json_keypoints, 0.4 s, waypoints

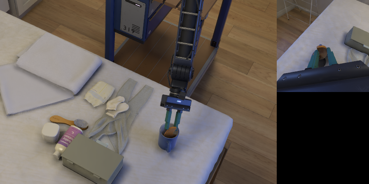R 891 409 135, 71 23 -66, 54 -78 31, 27. Camera 1863 683 1548, -58 -26 -77, -48 87 7
{"arm": {"points": [805.4, 380.6, 215.0, 878.0, 426.9, 128.2, 903.4, 390.3, 142.6]}}

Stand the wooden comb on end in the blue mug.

{"arm": {"points": [805.8, 380.7, 209.4, 885.6, 416.5, 126.7, 896.5, 400.9, 132.8]}}
